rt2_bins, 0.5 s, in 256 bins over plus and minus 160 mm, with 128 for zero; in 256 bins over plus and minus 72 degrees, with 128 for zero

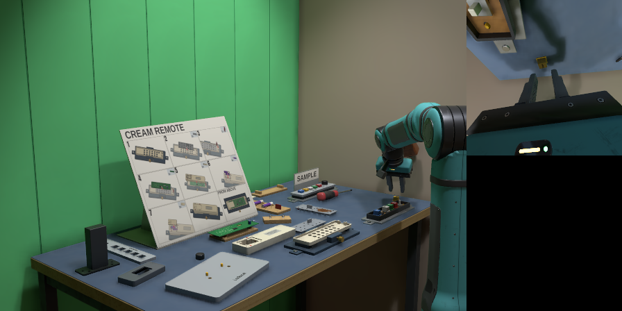R 389 -577 46, 5 -50 -86, 99 10 0, 29. Camera -244 1280 514, 57 -80 -18, -82 -58 -1

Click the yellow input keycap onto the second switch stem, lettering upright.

0 128 128 109 128 128 128 188
